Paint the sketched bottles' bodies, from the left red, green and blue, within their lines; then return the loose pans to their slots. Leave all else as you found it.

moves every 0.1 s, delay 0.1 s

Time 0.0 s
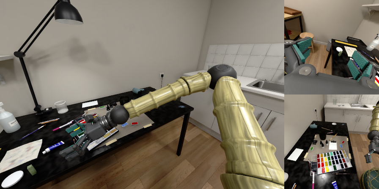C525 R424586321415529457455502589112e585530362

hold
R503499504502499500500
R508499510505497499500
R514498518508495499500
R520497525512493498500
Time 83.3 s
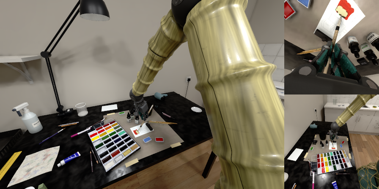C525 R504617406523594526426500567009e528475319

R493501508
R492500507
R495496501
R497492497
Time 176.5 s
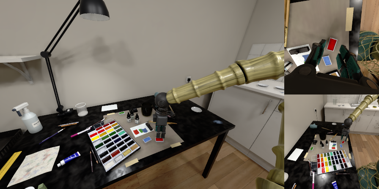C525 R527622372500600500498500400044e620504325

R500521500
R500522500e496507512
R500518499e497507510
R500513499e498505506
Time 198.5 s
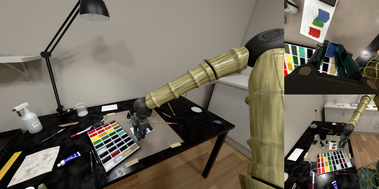C525 R492623368491598515554518418029e597501338

R445496484508496505500e447480503
R445499484505496502500e442485505
R445501484502497500500e440491507
R445502484499497497500e440498509
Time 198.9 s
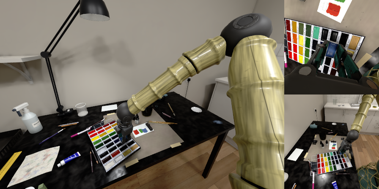C525 R469621361485596525557529423029e574492339

R446504484497497495500e442504511
R451506486494497494500e447511513
R459507488493497493500e456514514
R471506491494498494500e468514512
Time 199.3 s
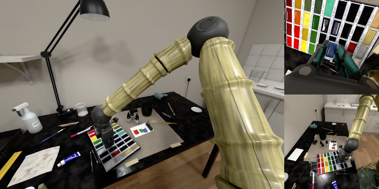C525 R447623355492598519562520424029e549493343

R481505493496499496500
R489503496497499498500
R495504498
hold
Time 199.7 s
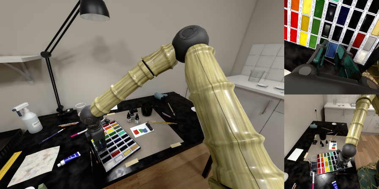C525 R440625352498599513565511425029e538497347

hold
R500499500
hold
R500501500
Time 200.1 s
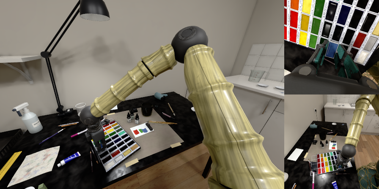C525 R439625352497599513565512425029e538498347

R500506499
R500510499
R500510499499500501500
R500507499
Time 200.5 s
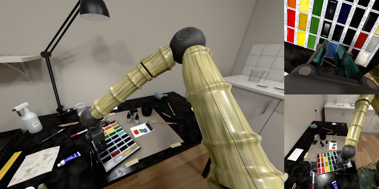C525 R440628352497599513565511425029e536498347

R500504498
R499501497
R499500498499500499500
R499501500496500499500
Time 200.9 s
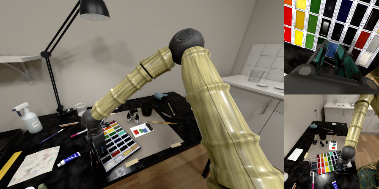C525 R439630351497599512565511425029e536499348

R499502501494500499500
R500502501494500499500
R500501501
R500501501499500499510
